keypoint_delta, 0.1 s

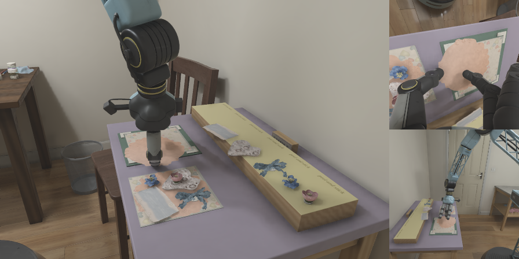R -97 336 621, -6 94 32, -12 -33 94, 44, tips 0 -37 177, 30 123 159, 0 30 178, -30 125 157. Base. Camera 373, 0 42 91, 100 -1 0

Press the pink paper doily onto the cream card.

R502503503498494519501503489t500511498i500503498m500500500r500500500 B500500500
